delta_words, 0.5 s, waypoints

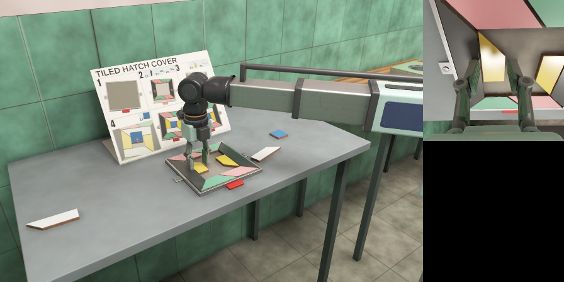R -53 516 846, 0 100 0, 84 0 55, 40. Base. Camera 1384, -1 47 88, 100 3 0

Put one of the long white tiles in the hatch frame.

R right 49 up 25 away 18 cw 18 open 10
